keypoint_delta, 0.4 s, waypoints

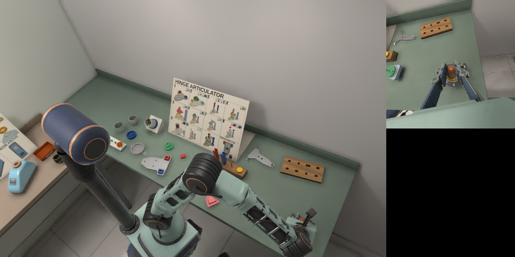R 224 1089 462, 29 74 60, 90 0 -43, 23. Base. Camera 1191, -13 73 67, 98 18 0

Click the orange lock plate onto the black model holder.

R500495500464500517536500483 B500500500
